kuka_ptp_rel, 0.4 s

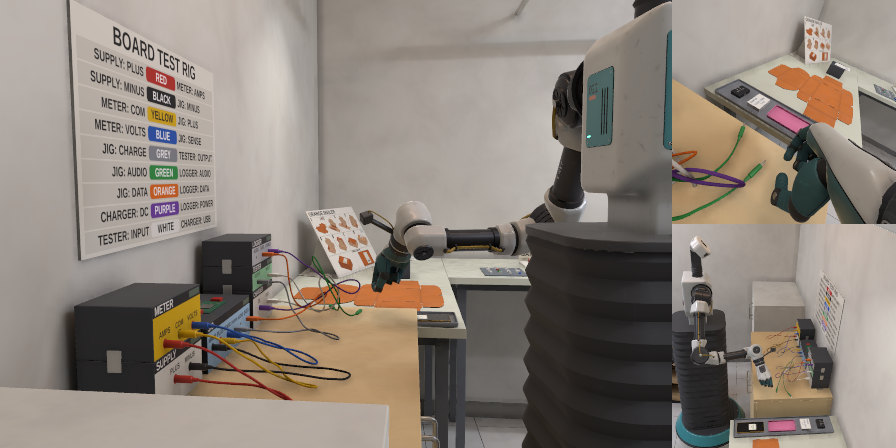R joints -12 40 106 -1 -80 108, 376 -508 923, 33 1 -95, 5 -100 0, 8, tips 17 30 107, 18 64 108, 6 43 74, -10 40 66, -21 39 60. Torso joints 449. Base. Camera 438 842 1198, 2 -100 -8, -100 -2 -1

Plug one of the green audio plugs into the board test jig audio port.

PTP_REL {A1 -4.37, A2 7.59, A3 -4.12, A4 10.27, A5 20.13, A6 -15.59}
GRIP(8.7)
